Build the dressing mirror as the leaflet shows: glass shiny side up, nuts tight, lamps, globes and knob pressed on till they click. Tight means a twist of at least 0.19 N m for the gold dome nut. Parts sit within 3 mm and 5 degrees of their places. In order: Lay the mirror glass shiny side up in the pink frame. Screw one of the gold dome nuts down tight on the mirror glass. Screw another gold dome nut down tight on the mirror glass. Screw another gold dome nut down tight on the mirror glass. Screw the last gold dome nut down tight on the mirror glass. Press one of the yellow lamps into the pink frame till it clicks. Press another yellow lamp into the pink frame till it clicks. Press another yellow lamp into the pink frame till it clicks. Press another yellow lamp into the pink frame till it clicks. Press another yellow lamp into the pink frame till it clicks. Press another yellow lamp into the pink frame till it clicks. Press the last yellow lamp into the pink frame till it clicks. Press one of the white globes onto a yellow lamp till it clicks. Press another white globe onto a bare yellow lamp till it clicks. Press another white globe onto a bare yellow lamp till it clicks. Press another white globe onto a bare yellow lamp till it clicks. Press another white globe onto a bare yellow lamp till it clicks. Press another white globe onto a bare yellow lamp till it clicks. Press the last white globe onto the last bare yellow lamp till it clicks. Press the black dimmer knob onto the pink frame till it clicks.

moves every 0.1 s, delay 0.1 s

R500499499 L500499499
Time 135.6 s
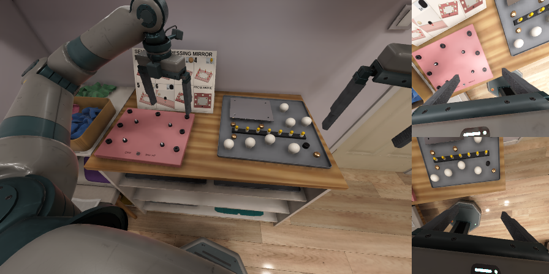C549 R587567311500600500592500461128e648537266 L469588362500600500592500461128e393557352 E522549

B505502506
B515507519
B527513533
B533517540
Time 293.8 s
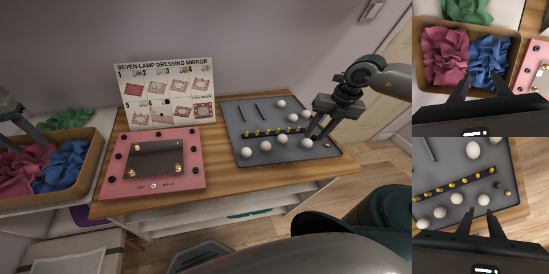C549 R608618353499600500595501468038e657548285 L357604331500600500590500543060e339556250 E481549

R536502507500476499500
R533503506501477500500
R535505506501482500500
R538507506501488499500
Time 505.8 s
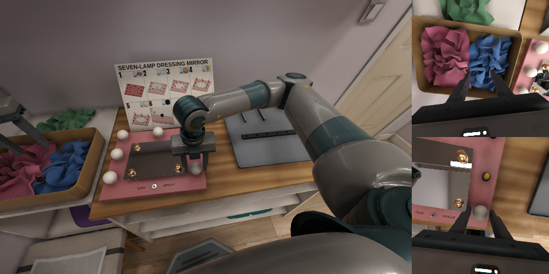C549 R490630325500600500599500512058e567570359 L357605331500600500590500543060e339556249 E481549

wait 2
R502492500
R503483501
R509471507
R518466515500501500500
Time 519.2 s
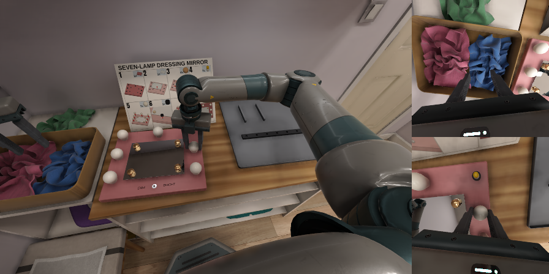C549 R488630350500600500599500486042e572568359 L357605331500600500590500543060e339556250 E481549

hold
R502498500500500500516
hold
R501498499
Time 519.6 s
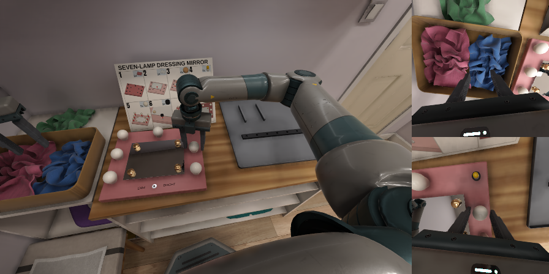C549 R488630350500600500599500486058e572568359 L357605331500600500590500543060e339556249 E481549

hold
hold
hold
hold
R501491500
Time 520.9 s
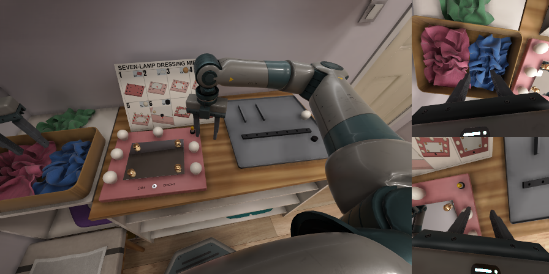C549 R503618356499600500598501478058e588561356 L357605331500600500590500543060e339556249 E481549

R564499524500510499500e556492475
R564499524500510499500e552495473
R564499524500510500500e549496471
R564499525500511500500e546496470
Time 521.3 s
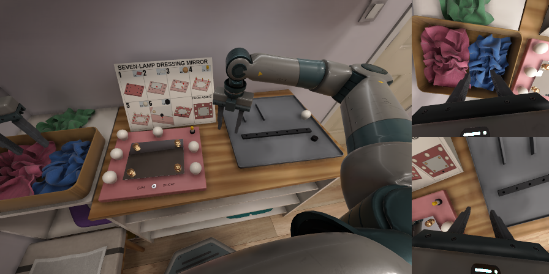C549 R526618365500600500594500466058e609558347 L357605331500600500590500543060e339556249 E481549

R564499525500511500500
R564499524500510499500
R564500524500510499500
R564500524501510499500
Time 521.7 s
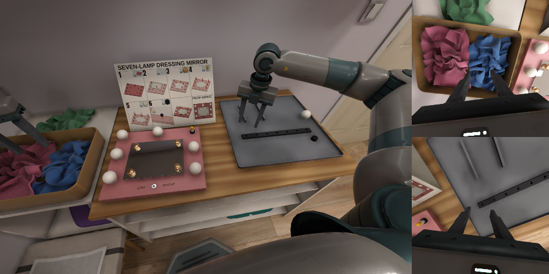C549 R548618374499600500589500454058e624557336 L357605331500600500590500543060e339556249 E481549

R564499525501510500500
R564499525501510500500
R563499525500510499500
R563499524500510499500
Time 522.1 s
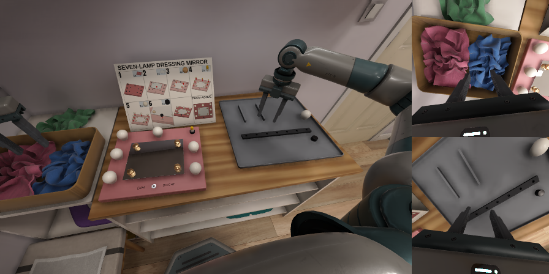C549 R570618383499600500583501444058e634556326 L357605331500600500590500543060e339556249 E481549

R563499524500510499500
R564499524501511499500
R564500524501511499500e507495492
R564501524501513499500
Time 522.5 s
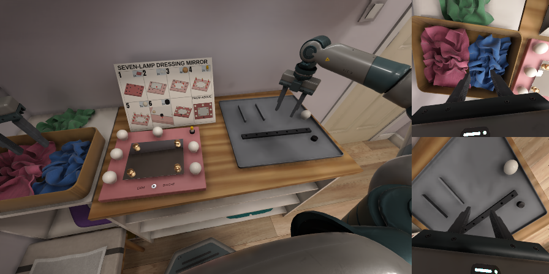C549 R593618391499600499575500434058e639555320 L357605331500600500590500543060e339556249 E481549

R562502524501513499500
R559505523501512499500
R554509521501509499500
R544513518501506499500
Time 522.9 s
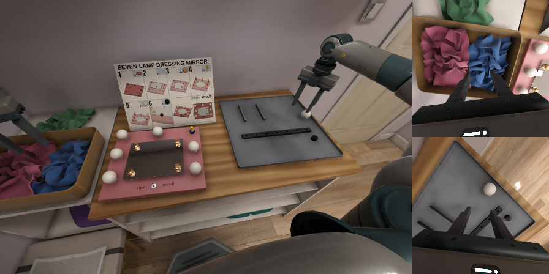C549 R615619400499600499564500423058e640554319 L357605331500600500590500543060e339556249 E481549

R534516514
R521516508
R511513504
R503507501
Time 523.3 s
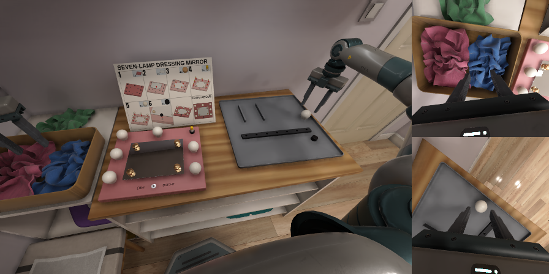C549 R628625405499600500560500420058e638556321 L357605331500600500590500543060e339556249 E481549

hold
hold
hold
hold
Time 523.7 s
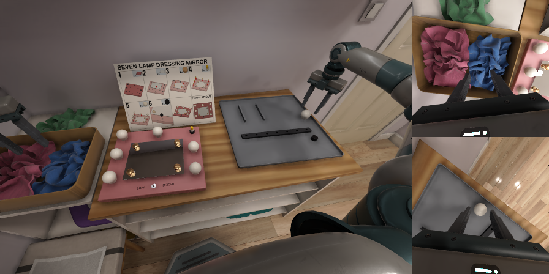C549 R629627406500600500560500420058e638556321 L357605331500600500590500543060e339556249 E481549

hold
hold
R499498498
R498498498
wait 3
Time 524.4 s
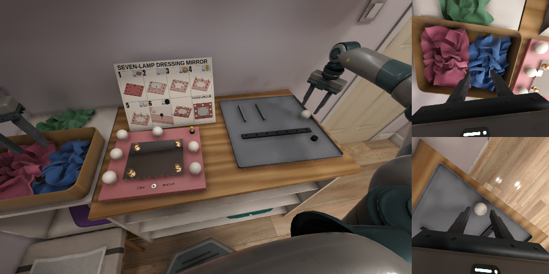C549 R629627406500600500560500420058e638556321 L357605331500600500590500543060e339556249 E481549

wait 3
R500504498
R500510498
R500517498
R500521498
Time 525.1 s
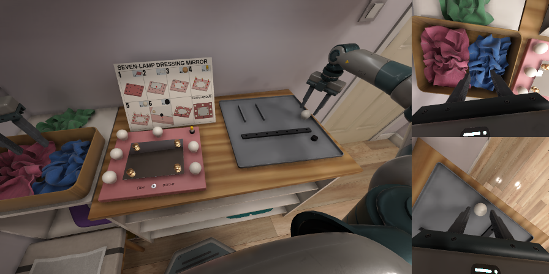C549 R629629405500600500560500420058e638557321 L357605331500600500590500543060e339556249 E481549

R500518499
R500512499
R499505499
hold
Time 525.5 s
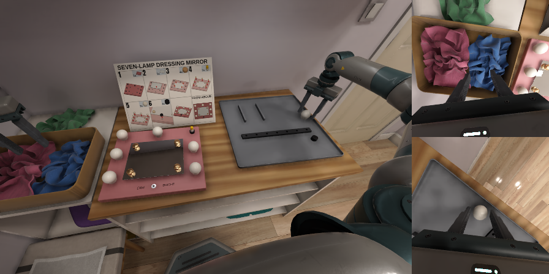C549 R629635405500600500560500420058e638559321 L357605331500600500590500543060e339556249 E481549

hold
R500499499500500500460
R500499499500500500460
R500499499500500500460
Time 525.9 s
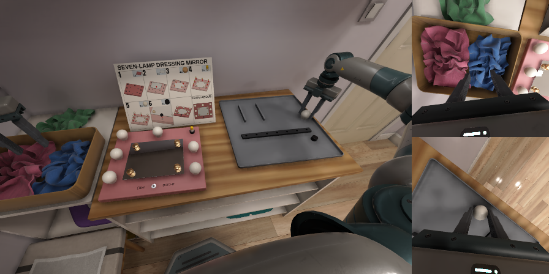C549 R629635405500600500560500420042e638559321 L357605331500600500590500543060e339556249 E481549

R500499499500500500490
R500499499500500500490
R500499499500500500490
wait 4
R500491499
R500481499
R499463499
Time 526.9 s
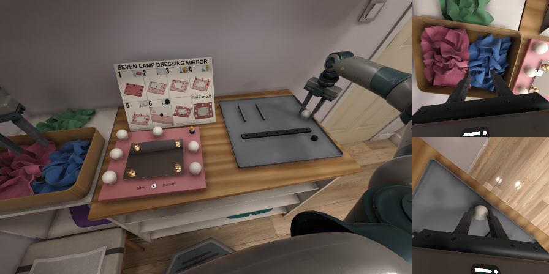C549 R629634405500600500560500420042e638559321 L357605331500600500590500543060e339556249 E481549

R495449498
R481446494500498500500
R465454491500496500500
R449470488500494500500e497491505
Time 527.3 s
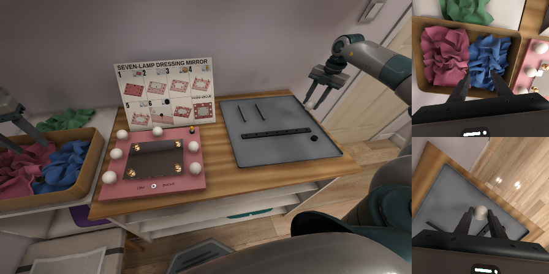C549 R625618405500600501561500421042e639555320 L357605331500600500590500543060e339556249 E481549

R440485486499493500500
R434495484499492501500
R433498484499492501500
R432499484499492501500
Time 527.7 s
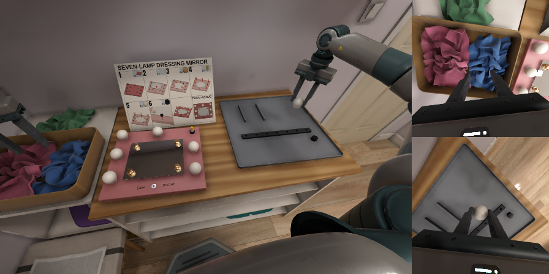C549 R605613400501600500568500426042e638553321 L357605331500600500590500543060e339556249 E481549

R432499484500492501500
R432499484500492501500
R433499484500492501500
R433499484499492500500e475500525
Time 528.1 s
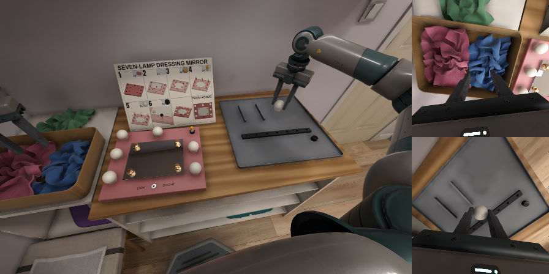C549 R581613395500600501575500433042e633554327 L357605331500600500590500543060e339556249 E481549

R433499484499492500500e471500527
R433499484500492500500
R433499484500492501500
R433499484500492501500
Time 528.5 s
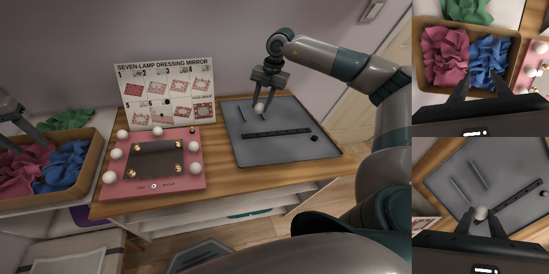C549 R557613390501600500581500441042e624555336 L357605331500600500590500543060e339556249 E481549

R433499484500492501500
R433499484500492501500
R433499484500492500500
R434499484500492500500
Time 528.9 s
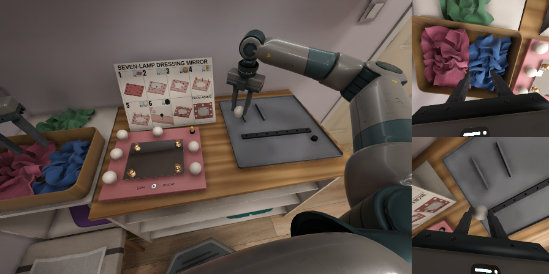C549 R534613385500600500586500449042e611556345 L357605331500600500590500543060e339556249 E481549

R434499484500492500500e448501524
R434500485500491501500e445501522
R434501485500491501500e443499520
R436503485500491501500e442503517
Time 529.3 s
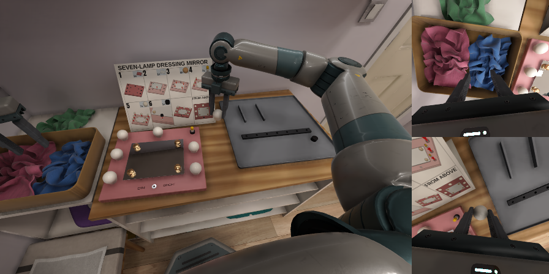C549 R510614380501600500591499458042e593557354 L357605331500600500590500543060e339556249 E481549

R440505486500492501500e446505513
R450508488500494501500e454507509
R461511490
R475512493
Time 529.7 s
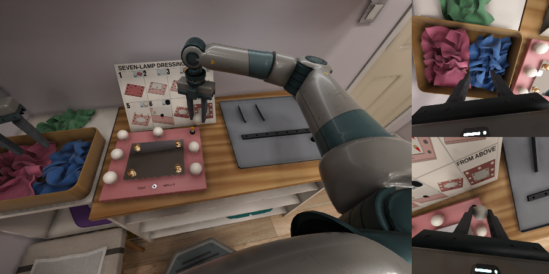C549 R490616376500600500594499467042e574558359 L357606330500600500590500543060e339556249 E481549

R486510496
R495506498
hold
hold
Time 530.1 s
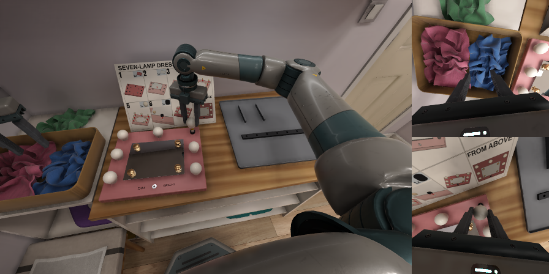C549 R484619375500600500594500467042e568560360 L357606330500600500590500543060e339556249 E481549

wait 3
R502500500
R503500500
hold
hold
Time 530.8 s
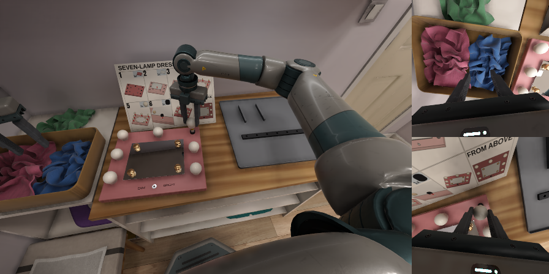C549 R485620375500600500594500467042e568560360 L357605330500600500590500543060e339556249 E481549

hold
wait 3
R501506499
R501512499
R501517499
